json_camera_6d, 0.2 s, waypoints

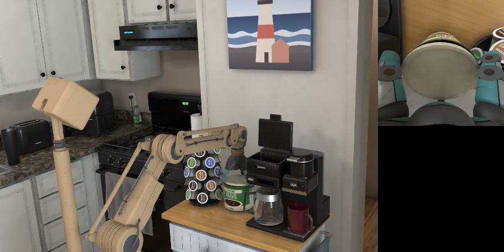R 224 242 1949, 6 97 25, -59 -17 79, 133, tips 0 -86 116, 74 43 117, -74 43 116. Camera 1737, -6 -97 -25
{"arm": {"position": [0.224, 0.242, 1.949], "rotation": [-0.805, 0.193, -0.561, -0.590, -0.165, 0.790], "gripper": 0.133, "thumb": [0.000, -0.086, 0.116], "index": [0.074, 0.043, 0.117], "middle": [-0.074, 0.043, 0.116]}}

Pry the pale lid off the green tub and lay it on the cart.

{"arm": {"position": [0.226, 0.240, 1.950], "rotation": [-0.807, 0.162, -0.568, -0.589, -0.152, 0.793], "gripper": 0.133, "thumb": [0.000, -0.080, 0.119], "index": [0.065, 0.038, 0.120], "middle": [-0.070, 0.040, 0.119]}}
